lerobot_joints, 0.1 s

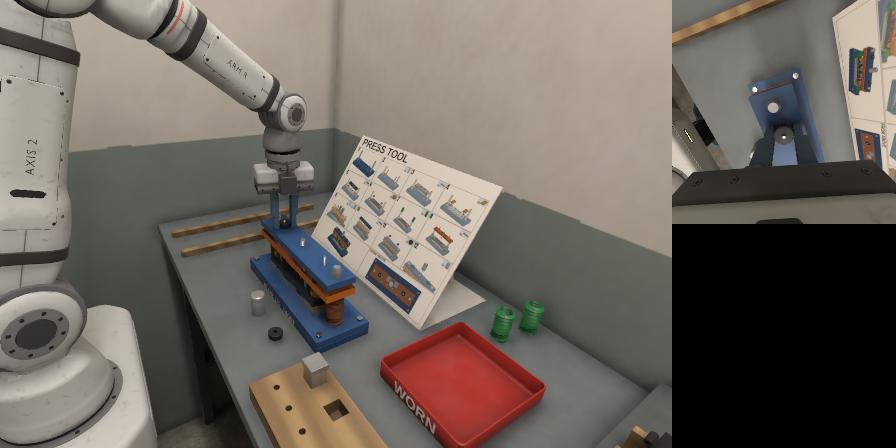R joints -17 11 114 0 55 119, 480 128 142, 0 1 -100, 98 -21 0, 24. Torso joints 410. Base. Camera 187 -529 490, 48 76 -44, 85 -52 4
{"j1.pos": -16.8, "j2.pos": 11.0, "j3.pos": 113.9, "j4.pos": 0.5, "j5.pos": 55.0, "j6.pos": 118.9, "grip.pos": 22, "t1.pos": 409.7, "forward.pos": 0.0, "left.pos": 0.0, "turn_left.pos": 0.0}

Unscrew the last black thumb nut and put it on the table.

{"j1.pos": -16.9, "j2.pos": 10.8, "j3.pos": 114.2, "j4.pos": 0.5, "j5.pos": 54.6, "j6.pos": 90.5, "grip.pos": 0, "t1.pos": 409.7, "forward.pos": 0.1, "left.pos": 0.0, "turn_left.pos": 0.0}
